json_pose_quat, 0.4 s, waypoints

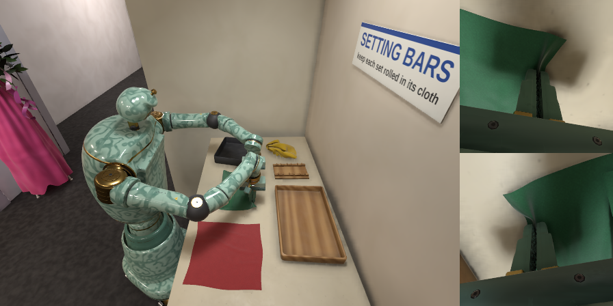R 602 -78 13, 0 1 -100, -100 3 0, 4. L 612 66 13, -1 0 -100, 100 -3 -1, 3. Base. Camera 577 -816 786, -7 82 -57, 100 5 -5
{"right": {"position": [0.602, -0.078, 0.013], "rotation": [0.001, -0.695, 0.719, 0.003], "gripper": 0.004}, "left": {"position": [0.612, 0.066, 0.013], "rotation": [0.001, -0.716, -0.698, 0.004], "gripper": 0.003}, "base": [0.000, 0.000, 0.000]}

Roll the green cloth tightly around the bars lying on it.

{"right": {"position": [0.599, -0.079, 0.011], "rotation": [-0.003, -0.692, 0.722, 0.000], "gripper": 0.001}, "left": {"position": [0.609, 0.067, 0.011], "rotation": [0.002, -0.717, -0.697, 0.007], "gripper": 0.000}}
